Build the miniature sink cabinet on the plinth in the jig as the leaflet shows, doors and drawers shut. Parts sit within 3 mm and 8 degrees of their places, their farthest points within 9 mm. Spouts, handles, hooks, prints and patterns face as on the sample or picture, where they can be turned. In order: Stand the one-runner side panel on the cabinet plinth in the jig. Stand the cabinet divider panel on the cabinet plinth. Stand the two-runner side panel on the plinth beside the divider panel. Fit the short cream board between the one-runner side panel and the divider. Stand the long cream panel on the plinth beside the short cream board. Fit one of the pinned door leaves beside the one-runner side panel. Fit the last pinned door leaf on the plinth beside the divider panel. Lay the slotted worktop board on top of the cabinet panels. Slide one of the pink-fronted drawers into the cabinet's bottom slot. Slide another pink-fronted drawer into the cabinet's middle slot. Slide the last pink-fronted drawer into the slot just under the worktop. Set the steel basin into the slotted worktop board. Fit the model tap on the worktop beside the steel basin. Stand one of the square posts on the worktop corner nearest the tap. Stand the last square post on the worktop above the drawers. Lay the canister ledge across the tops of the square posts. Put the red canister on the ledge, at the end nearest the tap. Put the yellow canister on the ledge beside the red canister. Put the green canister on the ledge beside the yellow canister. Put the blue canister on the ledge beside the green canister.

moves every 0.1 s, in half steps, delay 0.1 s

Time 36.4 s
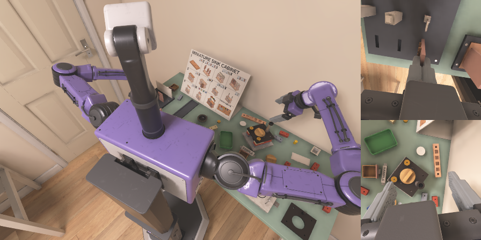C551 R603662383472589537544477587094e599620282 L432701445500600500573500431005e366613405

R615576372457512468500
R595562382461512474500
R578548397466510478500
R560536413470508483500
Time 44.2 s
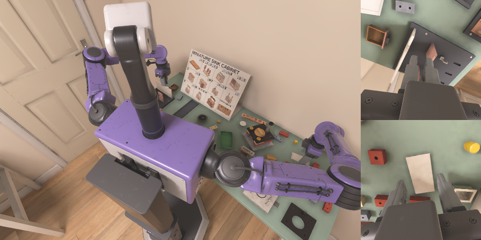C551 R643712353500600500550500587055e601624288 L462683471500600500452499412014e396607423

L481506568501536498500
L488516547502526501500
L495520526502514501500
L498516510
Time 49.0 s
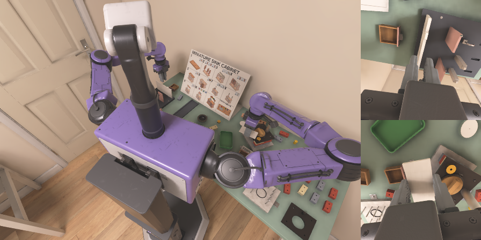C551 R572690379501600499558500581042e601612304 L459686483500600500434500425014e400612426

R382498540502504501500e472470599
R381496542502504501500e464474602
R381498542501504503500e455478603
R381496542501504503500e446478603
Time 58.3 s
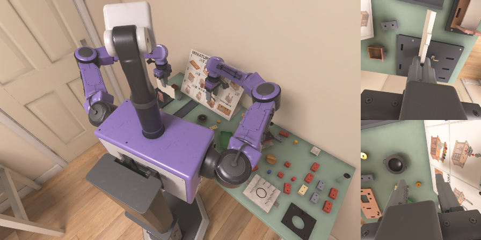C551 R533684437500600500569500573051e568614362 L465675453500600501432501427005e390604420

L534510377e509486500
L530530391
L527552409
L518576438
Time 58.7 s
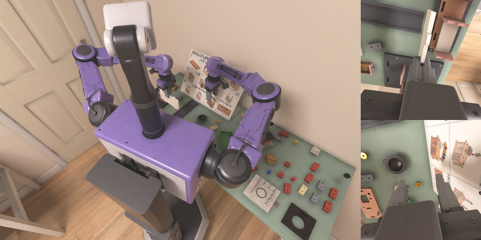C551 R533683437500600500569500573051e568613362 L471677431500600500432500427005e391601419

L511590461500500500500
L500582476e519532517
L493564482
L488544484
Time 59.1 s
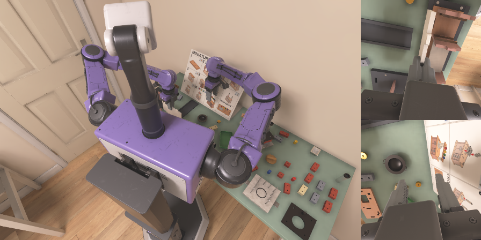C551 R534684437500600500569500573051e568613362 L474692423499600500432500427005e396605423

L486530483
L490516489
hold
hold
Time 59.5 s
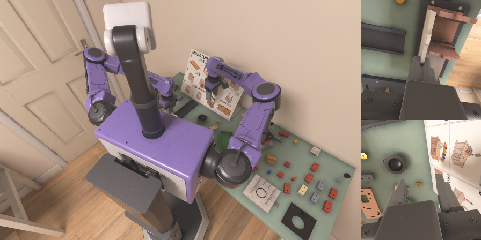C551 R533684437500600500569500573051e568613362 L471698420500600500432500427005e396608423

hold
hold
L497502497
L495504496
L495508496
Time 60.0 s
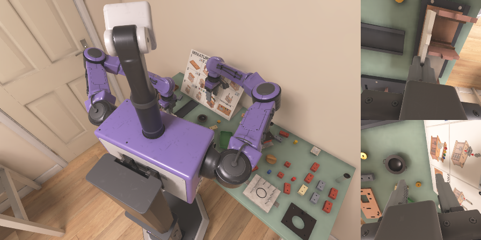C551 R533684437500600500569500573051e568613362 L471698420500600500432500427005e395608423

L497510497
L499512497
L501518498
L501522498
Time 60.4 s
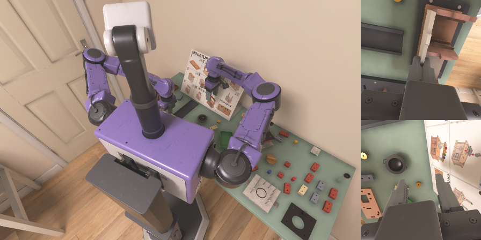C551 R533683437500600500569500573051e568613362 L470699419500600500432501427005e395608423

L501526498
L501528498
hold
hold
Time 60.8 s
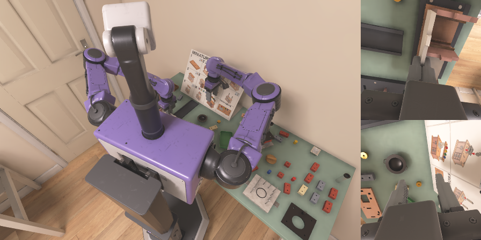C551 R533683436500600500569500573051e568613362 L471700419500600501432501427006e396608424

hold
L498510499
L498502499
L498494499
L500486500
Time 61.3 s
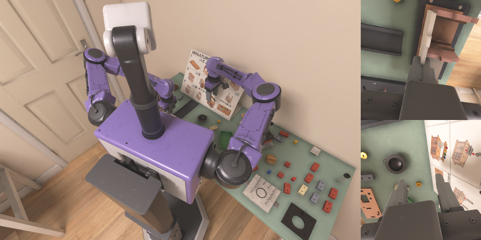C551 R534684437500600500569500573051e568614362 L471700419500600501432501427005e396608424

hold
L501490498
hold
hold
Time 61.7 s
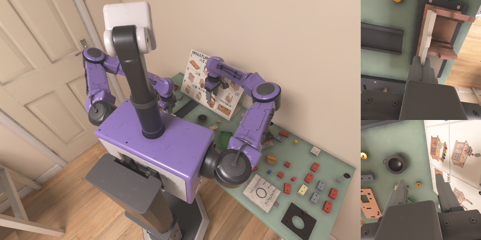C551 R533683437500600500569500573051e568613362 L471699419500600500432500427005e395607423

hold
L500502500e493508501
L499504497499500497500
L499508497497500497500
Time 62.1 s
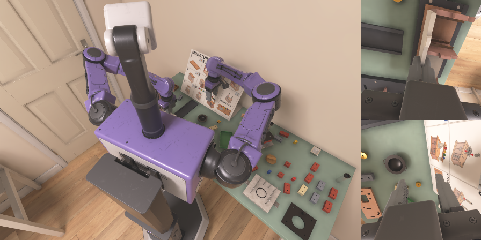C551 R534684437500600500569500573051e568613362 L471698419500600500432500427005e395608423

L498512499
L500514500
L500514500
L500514500
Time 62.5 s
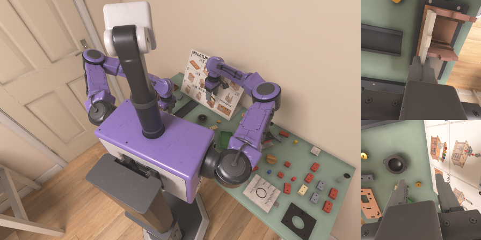C551 R533684437500600500569500573051e568613362 L470700419501600499432500427005e394609423

L500518500
L499522502
hold
hold
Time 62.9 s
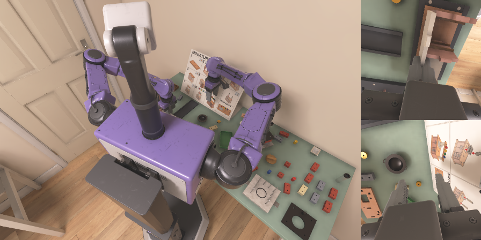C551 R533683436500600500569500573051e568613362 L471700419501600500432500427005e395609424

L497520501498500499500
hold
hold
L497512501
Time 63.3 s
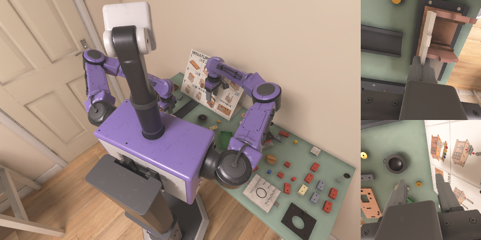C551 R533683436500600500569500573051e568613362 L471701419502600499432500427005e394610423

L497504501
L497496501
L497488501
hold
L501490498
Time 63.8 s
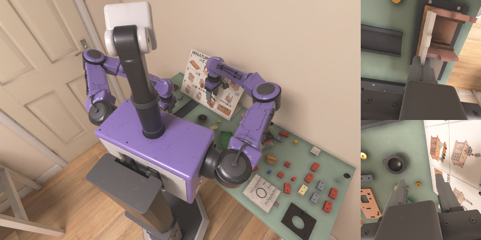C551 R534684437500600500569500573051e568614362 L470700419502600499432500427005e394609423

hold
hold
hold
L499502502
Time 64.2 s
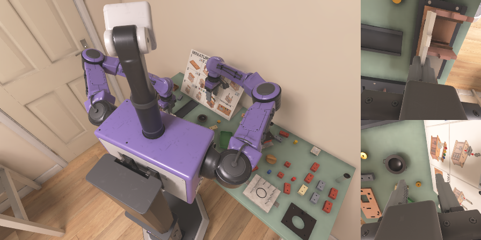C551 R534683437500600500569500573051e568613362 L471699419502600499432500427005e393609423

L500504500498500499500
L498508499496500498500
L500510500
L500512500
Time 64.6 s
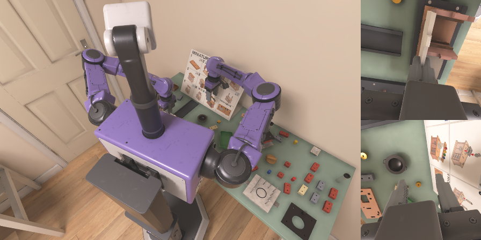C551 R533683437500600500569500573051e568613362 L470699419502600498432500427005e393609423

L500514500
L500516500
L500520500
L497522501
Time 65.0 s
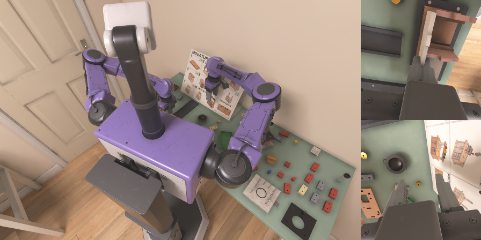C551 R534683437500600500569500573051e568613362 L471701419502600498431500427005e394609423

hold
L497522501498500499500
L499502502
hold
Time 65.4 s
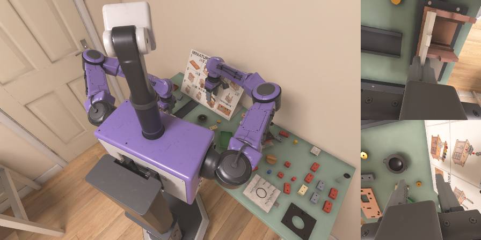C551 R533683436500600500569500573051e568613362 L471701419503600498431500427005e394610423

hold
hold
hold
hold
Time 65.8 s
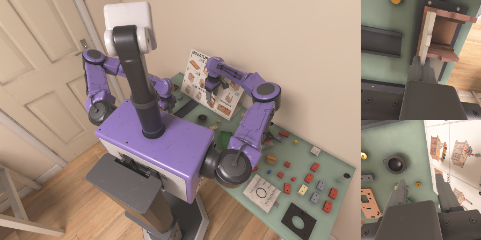C551 R534684437500600500569500573051e568613362 L471701419502600497431499427005e394609423

L499494502
L497490501
L498488499
hold
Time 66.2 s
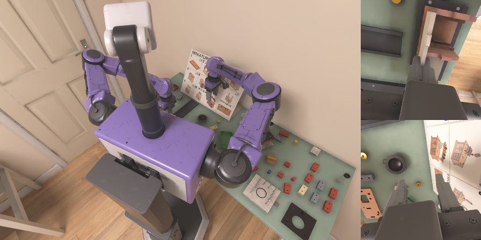C551 R534684437500600500569500573051e568613362 L470700419503600497431500427005e393609423

L501498498
hold
hold
hold
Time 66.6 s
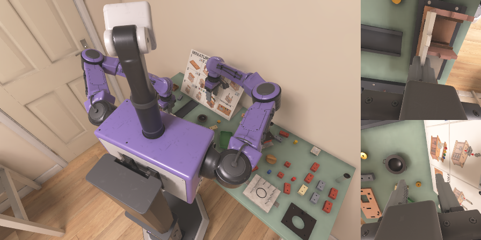C551 R533683437500600500569500573051e568613362 L470699419503600497431500427005e393609423

L500504500498500499500
L500508500497502497500
L500510500
L500512500
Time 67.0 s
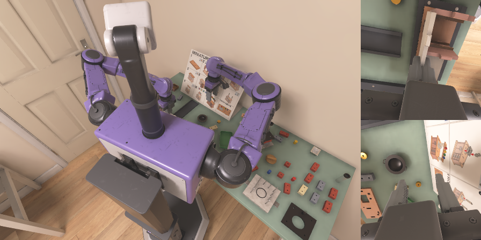C551 R534684437500600500569500573051e568613362 L470700419504600496431500428005e393609423

L500512500
L500516500
L497520501
L497522501
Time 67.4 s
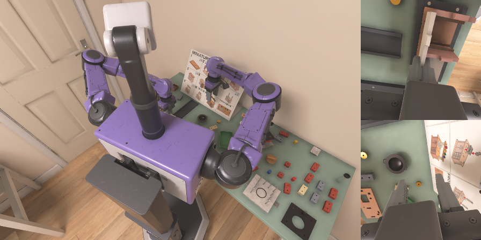C551 R534683436500600500569500573051e568613362 L471701419503600497431500428005e393610423

hold
hold
L498502504
hold
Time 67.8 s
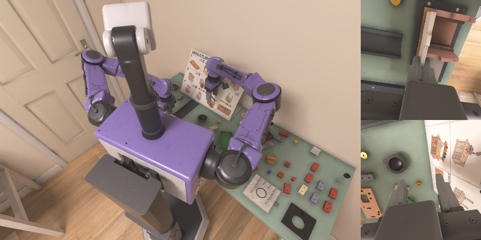C551 R533683436500600500569500573051e568613362 L471701419504600497431500428005e393610423

hold
L499502502500500500500
hold
hold
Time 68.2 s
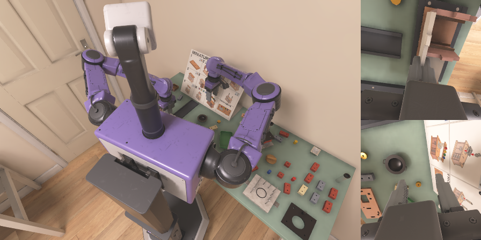C551 R533683437500600500569500573051e568613362 L471701419504600496431500428005e393610423

L498496499
L498492499
L498492499
hold
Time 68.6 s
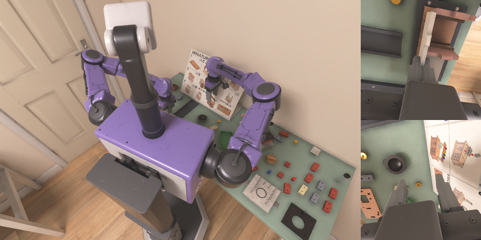C551 R534684437500600500569500573051e568613362 L470700419504600496431500428005e392609423

hold
hold
L503504497
L507508494499500502500
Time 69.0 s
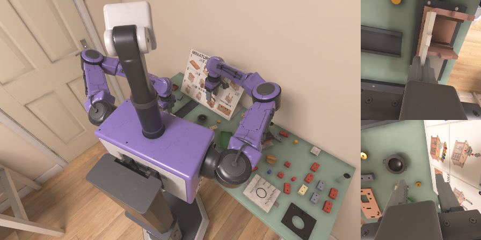C551 R534684437500600500569500573051e568613362 L470700419504600496431500428005e392609423

hold
hold
L501500498
hold
hold
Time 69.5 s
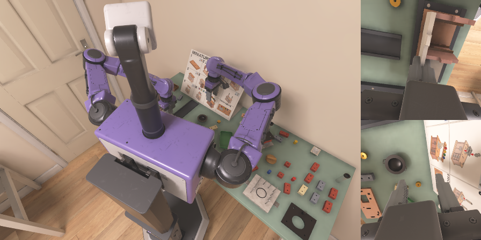C551 R534684437500600500569500573051e568613362 L471701418503600496431499428005e394609423

L498502499502500501500
L498504499
L500508500
L501510498500500500500
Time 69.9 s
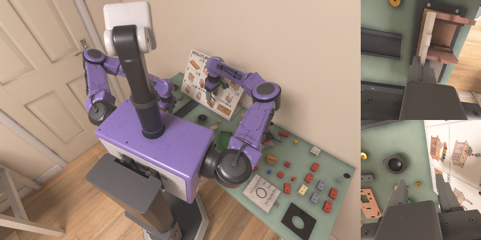C551 R533684437500600500569500573051e568613362 L471701418503600497431500427005e394609423

L500512500
L498514499
L500516500
L500516500
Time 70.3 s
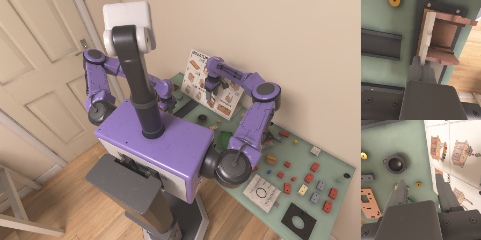C551 R533683437500600500569500573051e568613362 L471702418504600496431500427005e394609424

L500514500
hold
hold
L500516500
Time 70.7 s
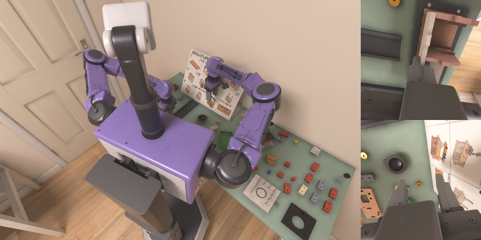C551 R533683437500600500569500573051e568613362 L471703418504600496431500427005e395610424

L500518500
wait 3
L498514499
L498510499
L498504499
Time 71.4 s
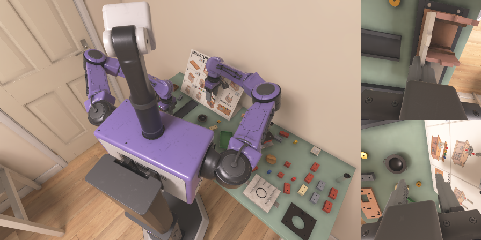C551 R533683437500600500569500573051e568613362 L471703418504600496431500427005e395610424

L500502500500500500510
L500500500500500500509
hold
hold
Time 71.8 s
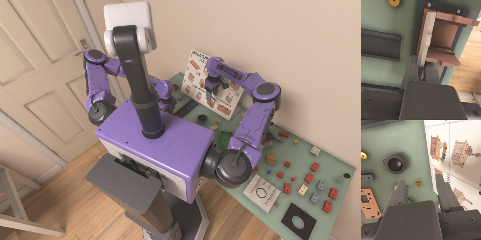C551 R534684437500600500569500573051e568613362 L471703418504600496431500427014e395610424

L501498498
L501488498
L500474500
L500452500e487484490
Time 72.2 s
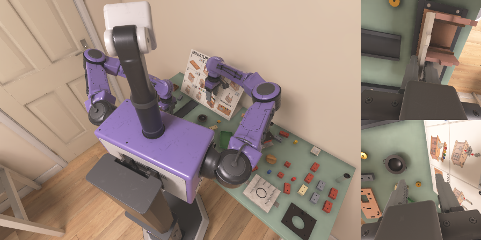C551 R534684437500600500569500573051e568613362 L471702418504600496431500427014e395609423

L497438501e482480486
L494436508e479482484
L486448522e475486482
L473466547501500503500e468500484
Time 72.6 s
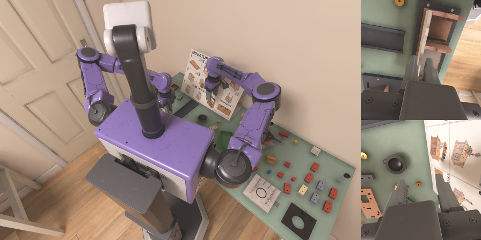C551 R533683437500600500569500573051e568613362 L470691419504600497431500427014e391606421

L460484572e463512484
L449494591e462518483
L443498600501500503500e465518485
L442498603e469520486
